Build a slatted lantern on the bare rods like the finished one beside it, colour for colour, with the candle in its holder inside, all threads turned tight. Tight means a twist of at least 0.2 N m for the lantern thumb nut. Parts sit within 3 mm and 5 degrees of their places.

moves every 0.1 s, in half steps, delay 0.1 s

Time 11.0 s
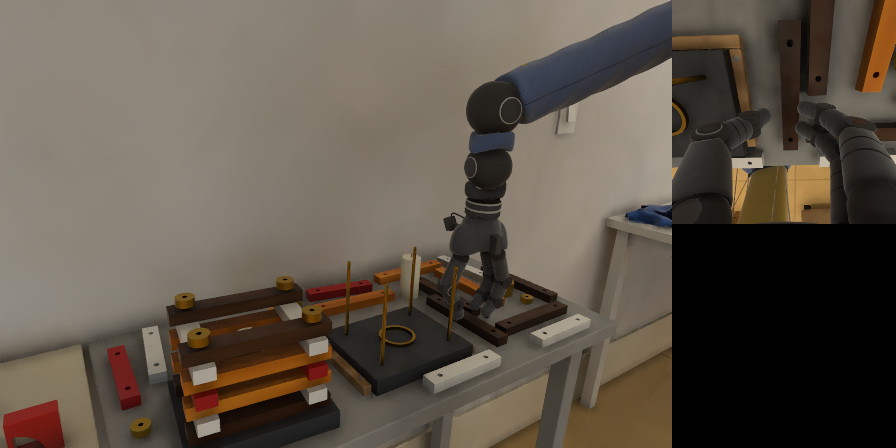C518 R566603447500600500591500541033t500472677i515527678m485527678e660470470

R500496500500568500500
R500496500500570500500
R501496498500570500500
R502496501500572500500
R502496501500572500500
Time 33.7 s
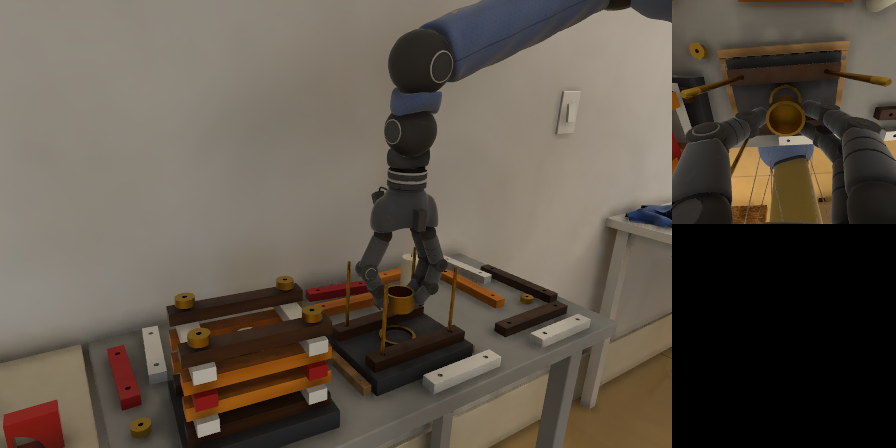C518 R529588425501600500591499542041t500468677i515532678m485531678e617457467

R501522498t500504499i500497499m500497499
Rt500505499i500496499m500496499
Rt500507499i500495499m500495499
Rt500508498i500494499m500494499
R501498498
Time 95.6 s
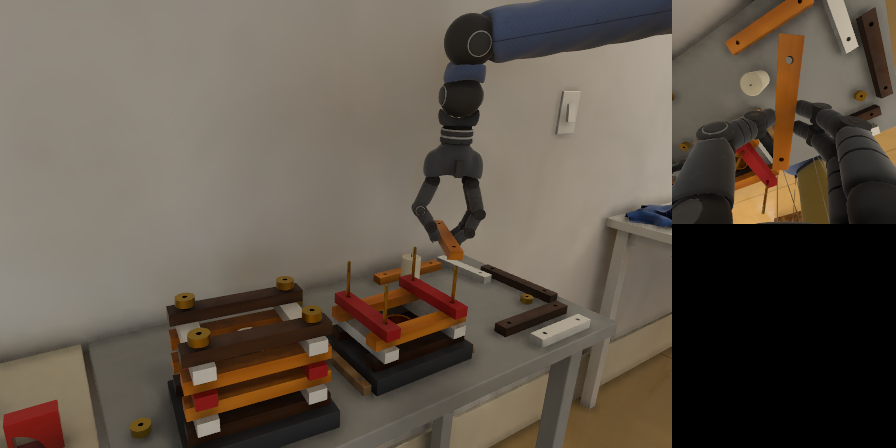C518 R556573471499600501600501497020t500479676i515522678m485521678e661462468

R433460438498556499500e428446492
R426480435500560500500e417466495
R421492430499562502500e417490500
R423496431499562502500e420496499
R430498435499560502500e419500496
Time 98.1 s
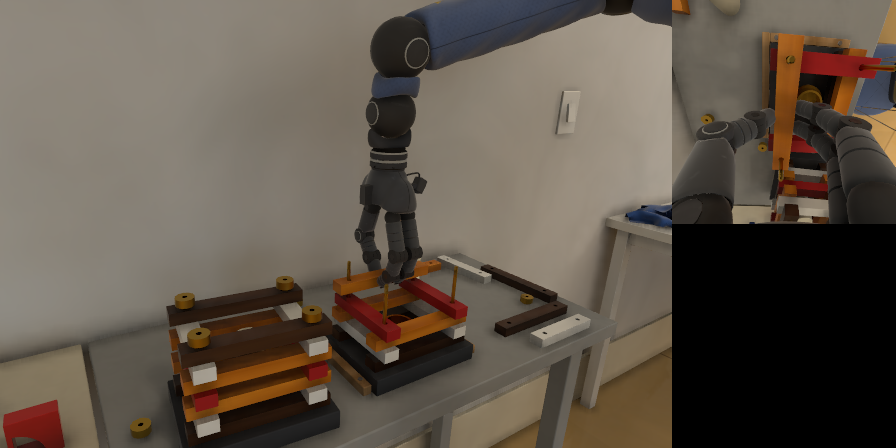C518 R523583436501600498554497416022t500478677i515522678m485522678e619459468

Rt500497500i500504500m500503500
R499496497t500497500i500504500m500504500
Rt500497500i500503500
R499498497t500497500i500501500
R501496498
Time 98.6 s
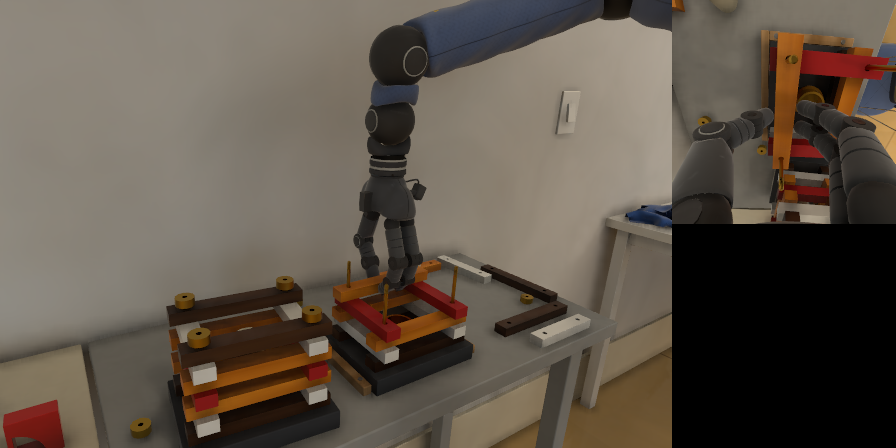C518 R523584436501600497554497416030t500474677i515526678m485526678e619459468

R501482498
R502462501501498498500
R505438512502494496500
R510422528502488492500e508456488
R516426551500478487500e496446482
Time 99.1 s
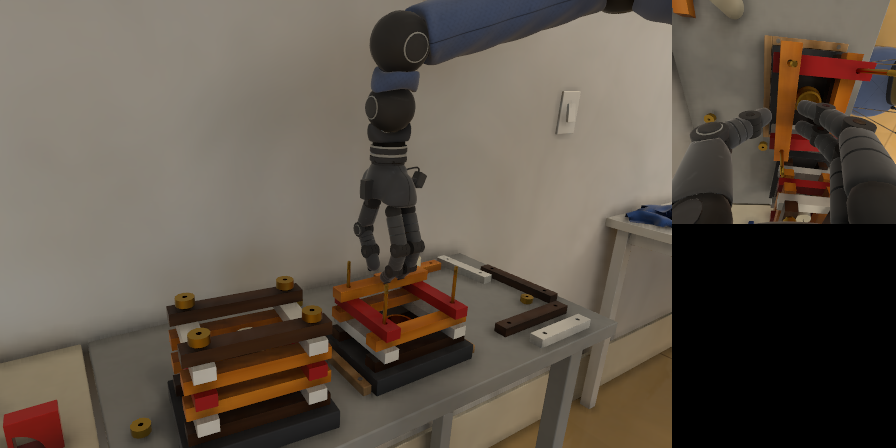C518 R524574439503600498557497418032t500472677i515527678m485527678e621453467

R523446573501468480500e477428470
R529476587506464476500e458432467
R529500592508462475500e442438463
R529524592510462476500e436462471
R530538590511464479500e441492483
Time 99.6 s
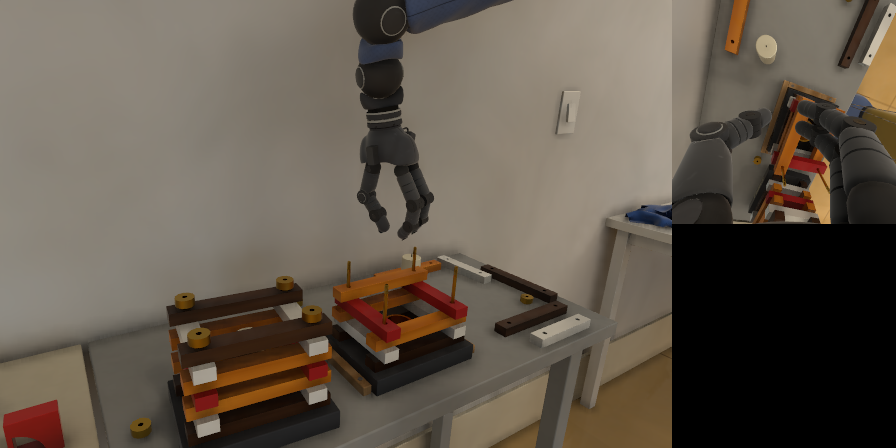C518 R531566458519598503575487436032t500472677i515527678m485527678e614438460

R531548588513466480500
R531550588516466481500
R530548585518466482500e462532503
R531550584518466482500e469540509
R532556582517468484500e470540507
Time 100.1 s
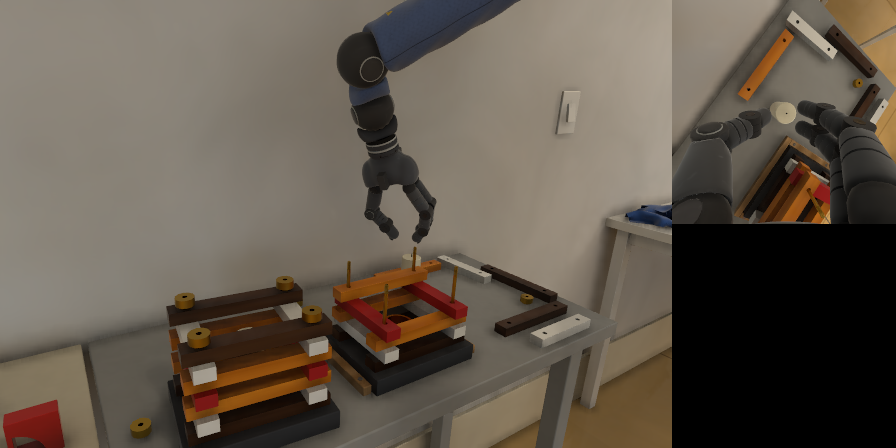C518 R539578483533592521589477460032t500472677i515527678m485527678e602440458

R529560578518468487500
R528562573519472490500
R526558563518476491500e491556518
R519546546513480493500e503552520
R512530529509486496500e503540515
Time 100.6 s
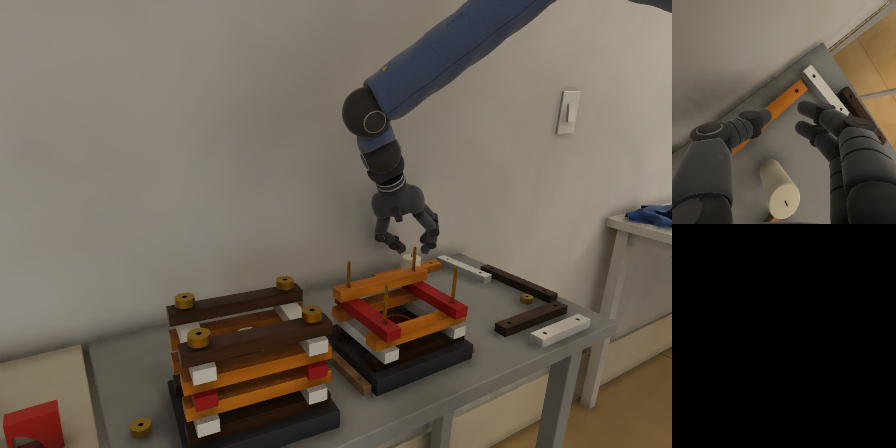C518 R547594505535583542594470481032t500472677i515527678m485527678e597450460

R507512513
R502502501
R499498497
hold
R501496498
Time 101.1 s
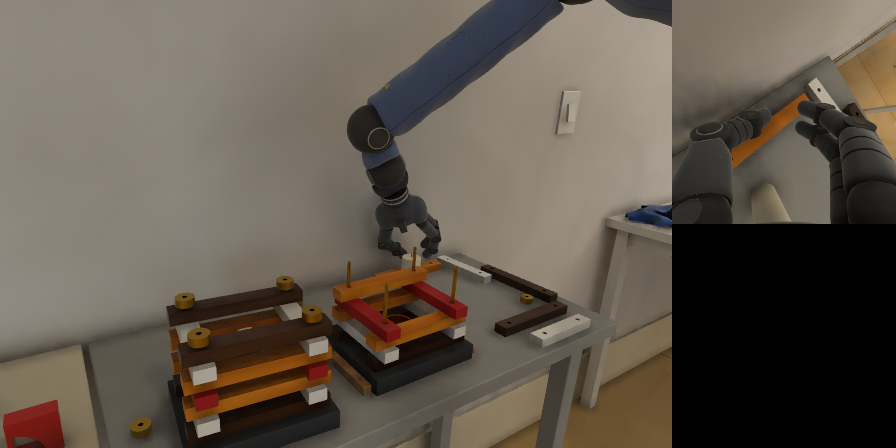C518 R549599509534581547594469486032t500472677i515527678m485527678e598455462

R501482498e514512507
R501466498e529514513
R502444496e530494507
R502426496
R500416496
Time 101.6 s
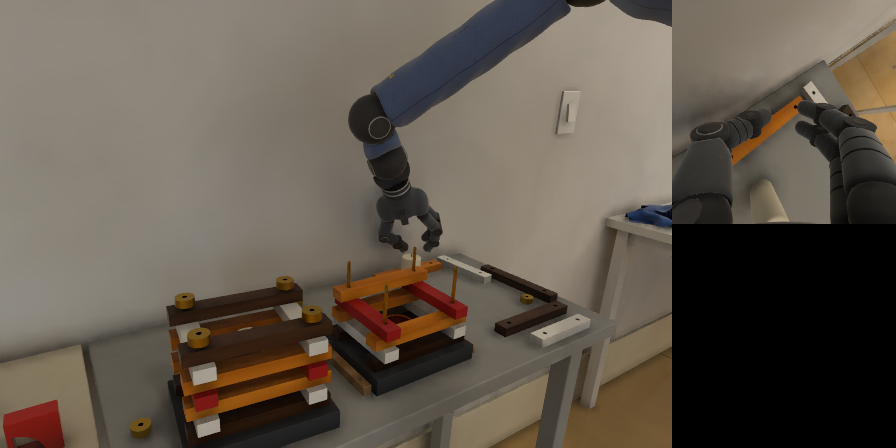C518 R549590509534581548594469486032t500472677i515527678m485527678e605452463

R499418497e510452485
R499438497e501458485
R499458497e498476490
R501478498
hold
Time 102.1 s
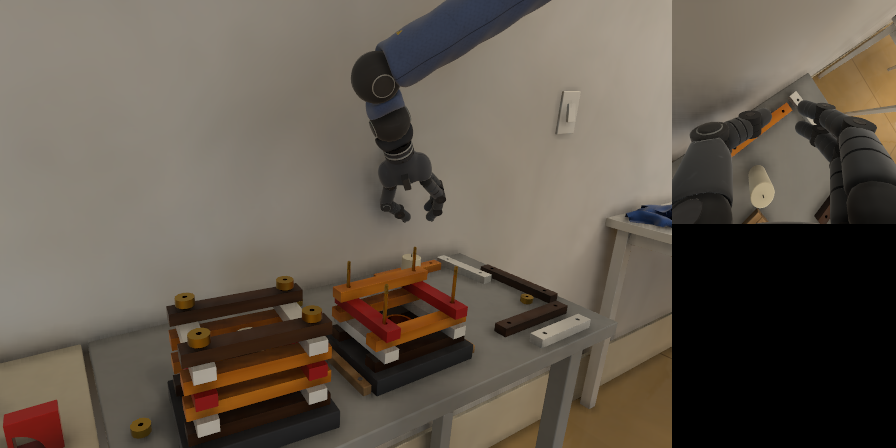C518 R549575509534581548594469486032t500472677i515527678m485527678e607442460

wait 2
R499496497
hold
R499504497
R501516498
R501538498
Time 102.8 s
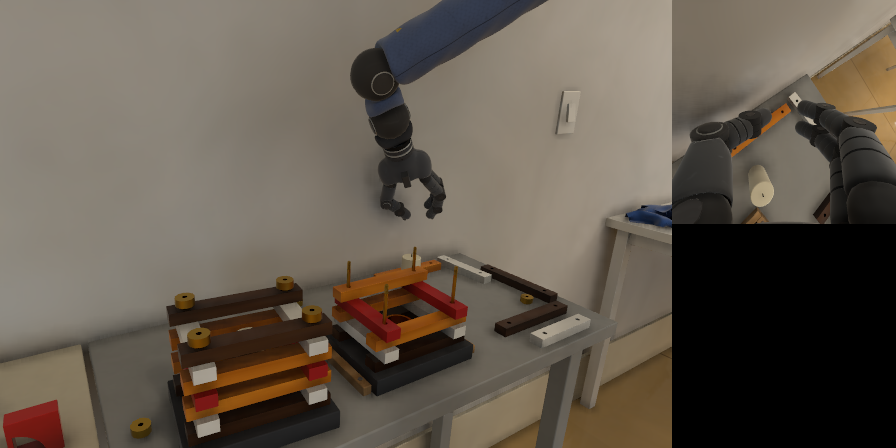C518 R549575509534581548594469486032t500472677i515527678m485527678e607442460

R501560498
R501574498
R501576498502500501500
R501564498e478544509
R501544498
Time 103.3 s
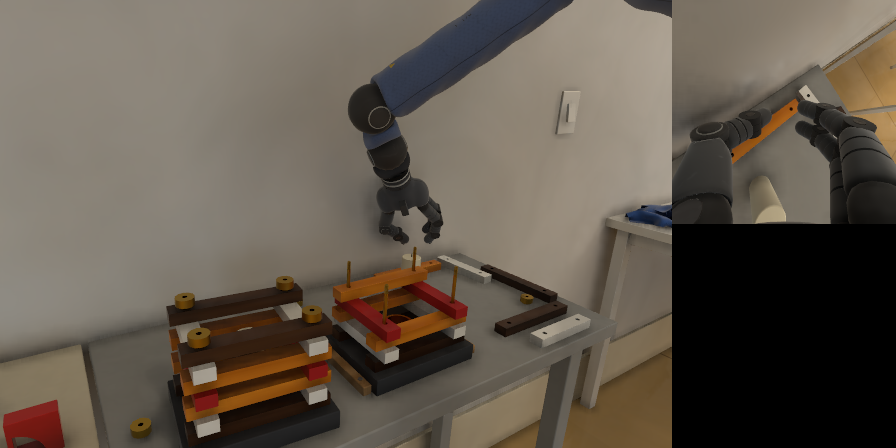C518 R549592510534581548594469485032t500472677i515527678m485527678e602453463

R501522498
R502506496
R502498496
hold
hold
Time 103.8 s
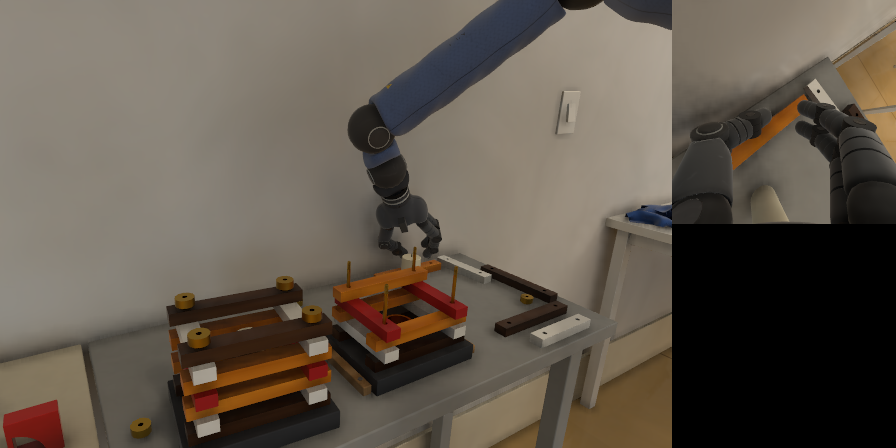C518 R549598510534581548594469485032t500472677i515527678m485527678e600456463

R501484498
R501466498
R501442498
R499424497
R500416496
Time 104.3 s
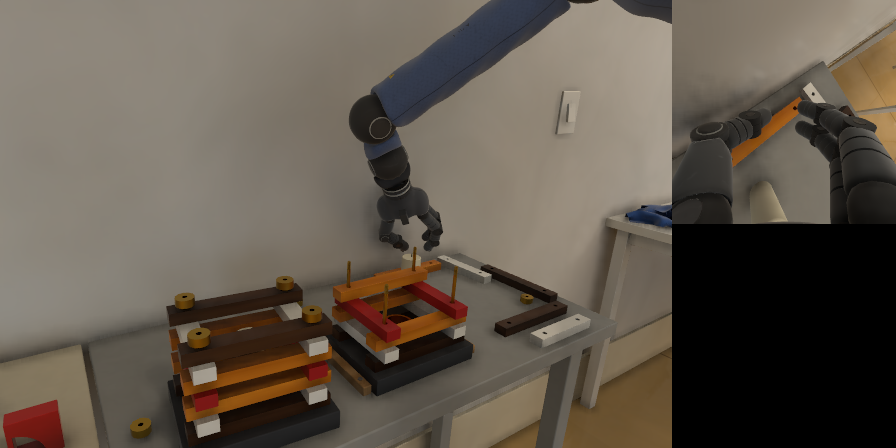C518 R549590510534581548594470485032t500472677i515527678m485527678e604450462

R499420497e513460489
R501438498
R499458497
R499478497
hold
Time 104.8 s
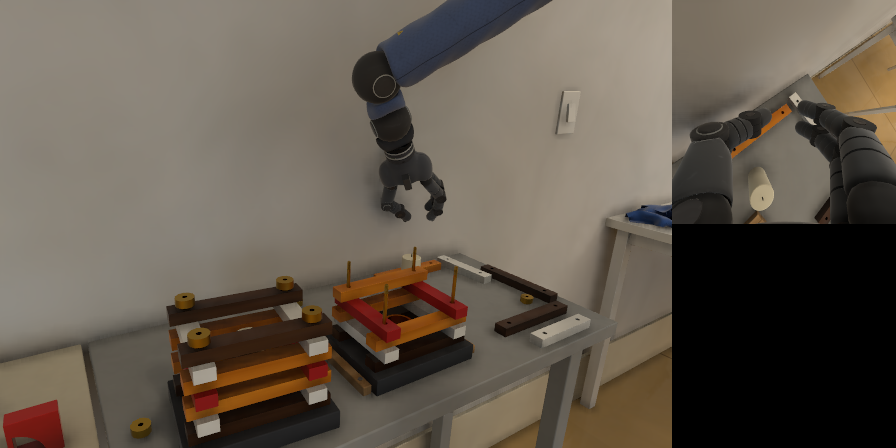C518 R549575510534581548594470486032t500472677i515527678m485527678e608442460

R501496498
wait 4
R500496496
hold
hold
hold
R501510498
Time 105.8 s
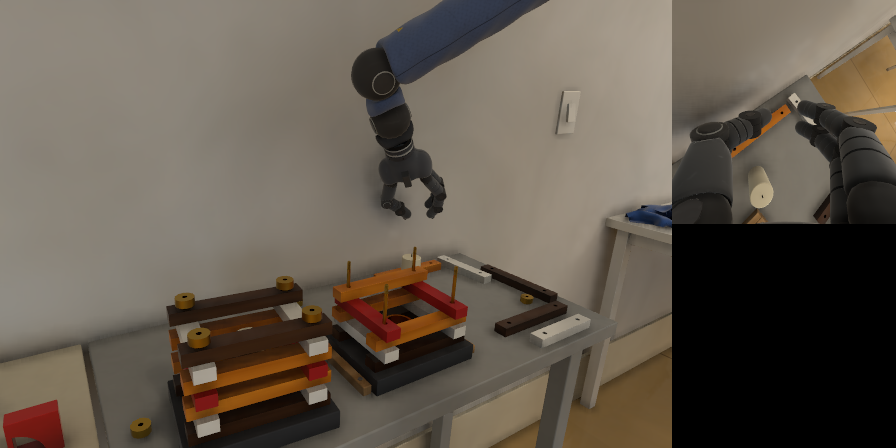C518 R549574510534581548594469485032t500472677i515527678m485527678e608442460

R501526498
R499550497
R499568497
R499576497500500500500e472550510
R500572496
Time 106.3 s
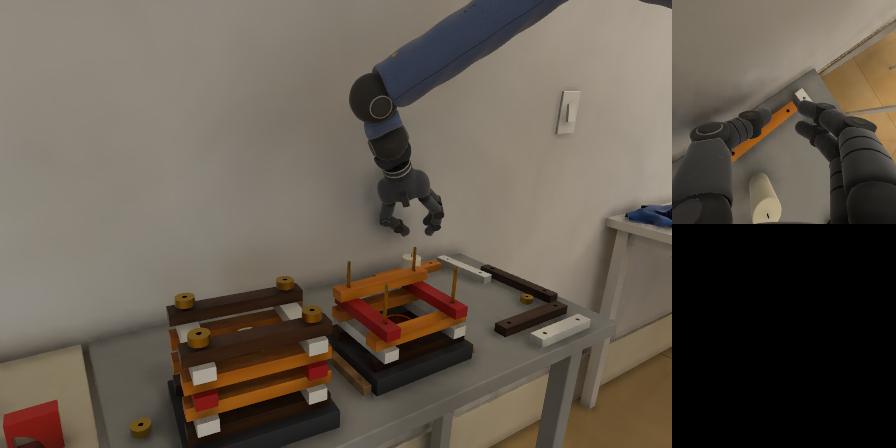C518 R549587510534581548594469485032t500472677i515527678m485527678e605449462

R500554496
R504534497
R502516496
hold
hold
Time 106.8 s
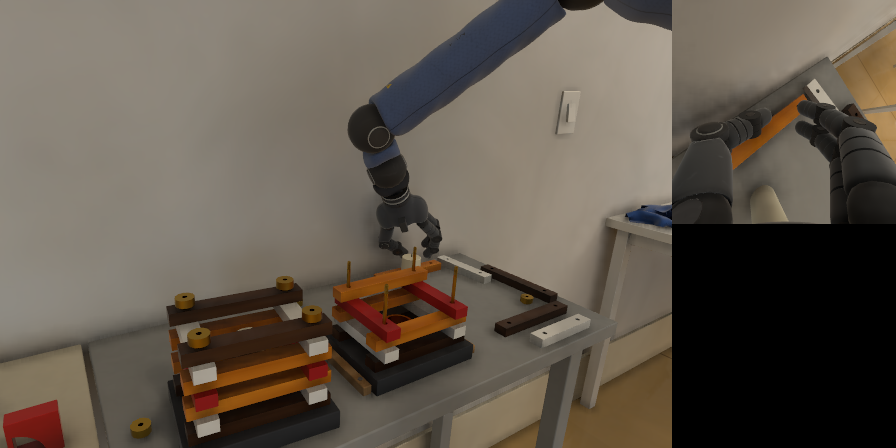C518 R549598510534581548594469485032t500472677i515527678m485527678e600456463

hold
R501482498
R501466498
R501442498
R499424497
R499416497e514458489
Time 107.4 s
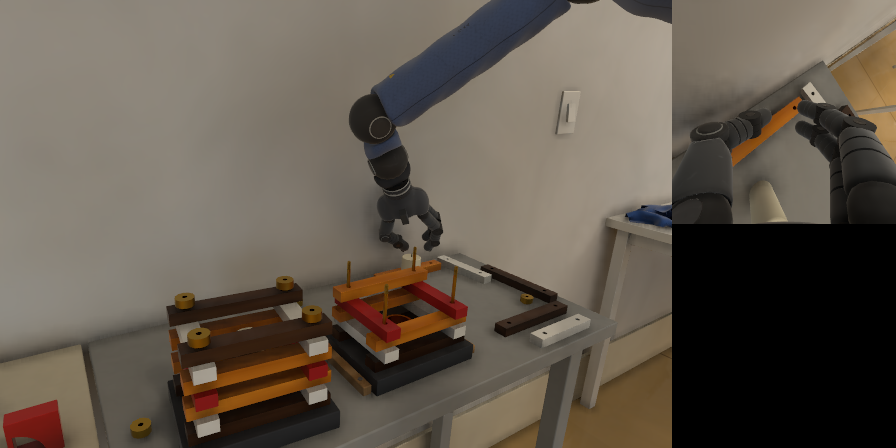C518 R549592510534581548594469485032t500472677i515527678m485527678e603453463

R499420497e511460488
R499438497e509472491
R501458498
R501478498
hold
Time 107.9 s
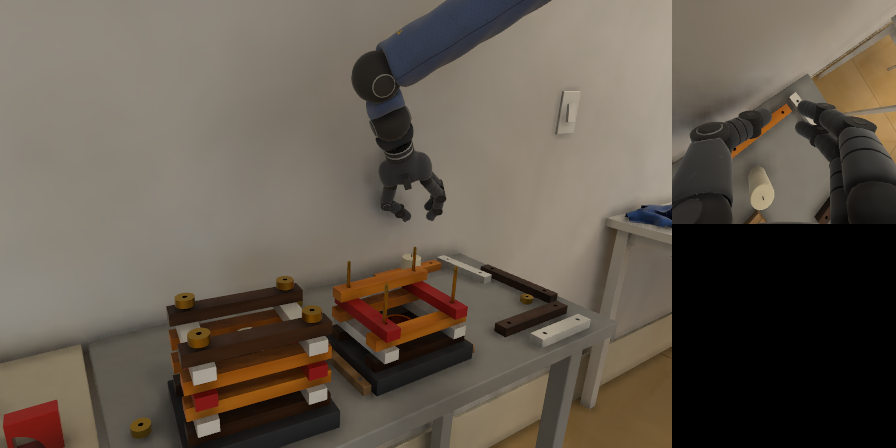C518 R549575510534581548594469485032t500472677i515527678m485527678e608442460

hold
R499510497
R499526497
R501550498
R502568496
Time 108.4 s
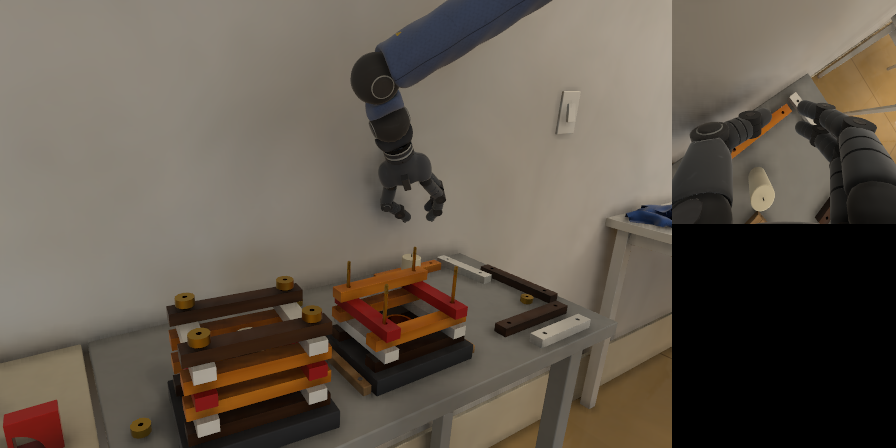C518 R549577510534581548594469485032t500472677i515527678m485527678e607444461

R500576496
R499574497e471548508
R499556497e477540506
R502532496e488530505
R502514496
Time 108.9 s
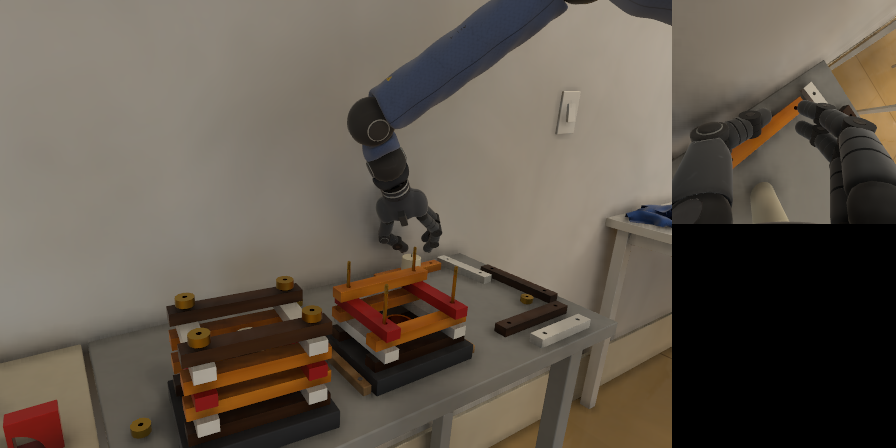C518 R549596510535581548594469485032t500472677i515527678m485527678e600455463

hold
hold
R502484496
R501466498
R499442497
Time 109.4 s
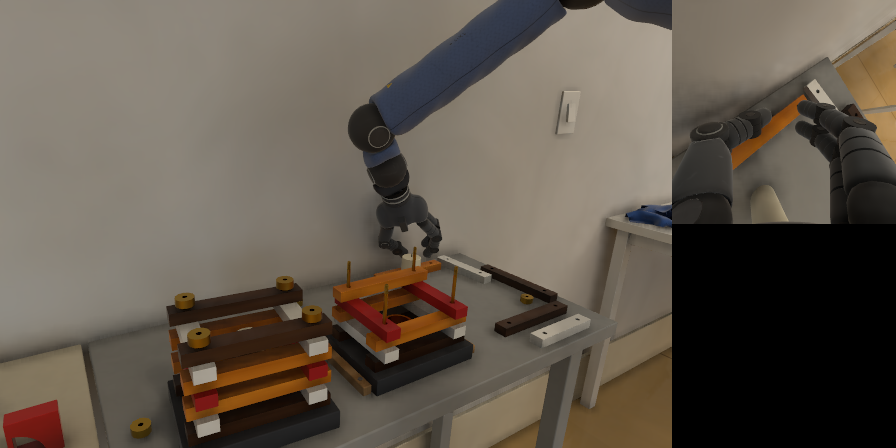C518 R549597510534581548594469485032t500472677i515527678m485527678e601456463

R499426497
R501416498
R501420498e514460489
R500438496
R499458497
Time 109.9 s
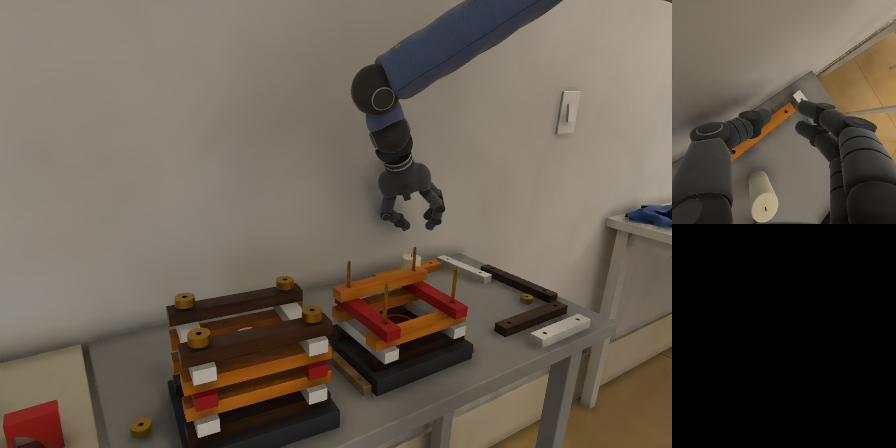C518 R549579510534581548594470485032t500472677i515527678m485527678e607445461

R501478498
hold
R499496497
hold
R499498497
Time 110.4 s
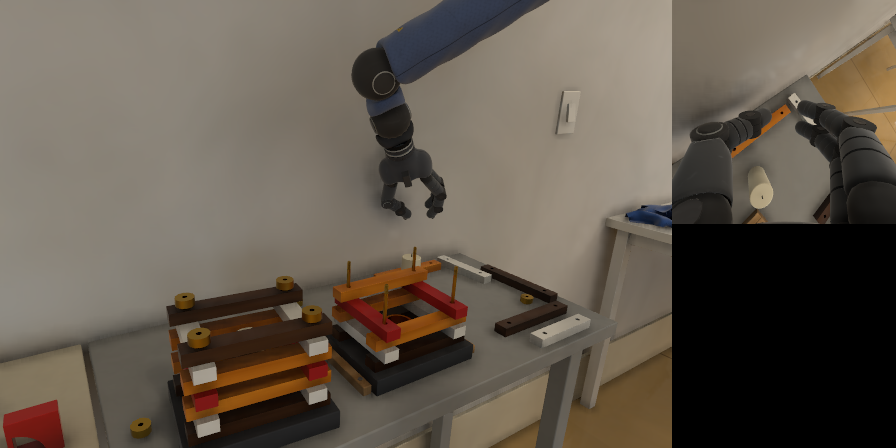C518 R549574510534581548594469485032t500472677i515527678m485527678e608442460

R502510496
R502526496
R499548497
R499568497
R499576497e472550510
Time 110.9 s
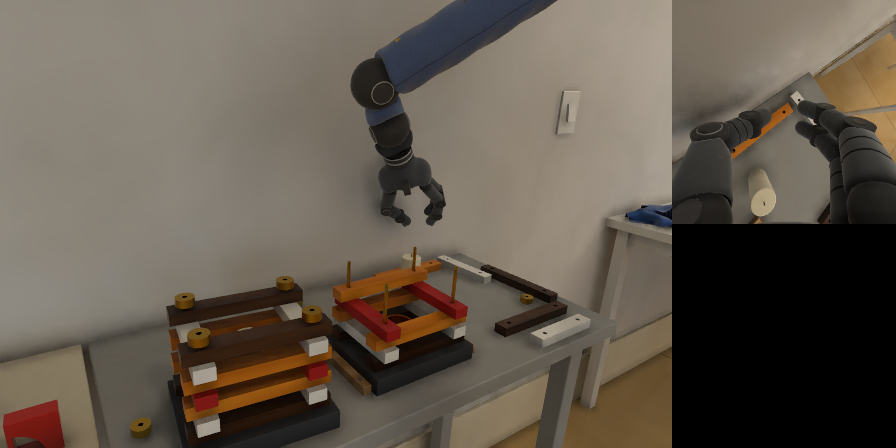C518 R549580510534581548594469485032t500472677i515527678m485527678e606446461

R500572496
R500554496
R504534497
R501516498
hold
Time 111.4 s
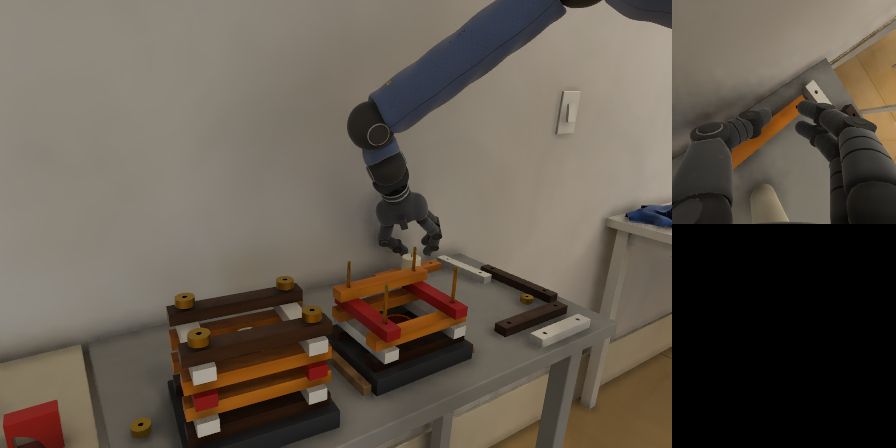C518 R549598510534581548594469485032t500472677i515527678m485527678e600456463

hold
hold
R502482496
R502466496
R499442497
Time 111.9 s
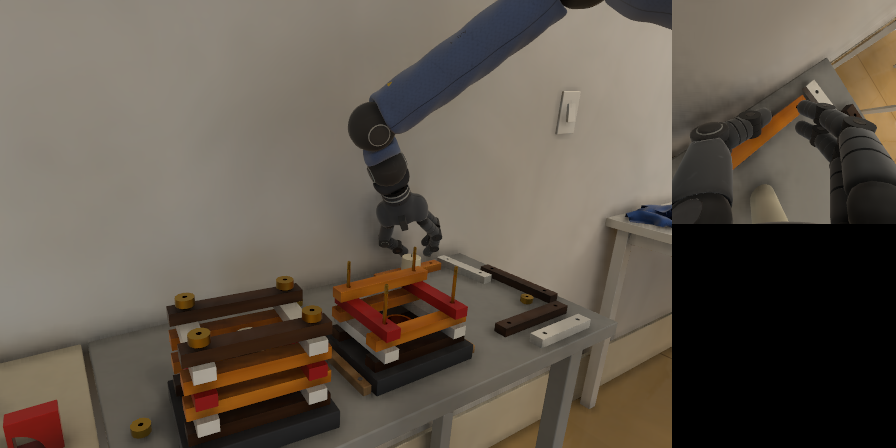C518 R549596510534581548594469485032t500472677i515527678m485527678e601456463

R499424497
R501416498e514456489
R499420497
R499436497
R501458498
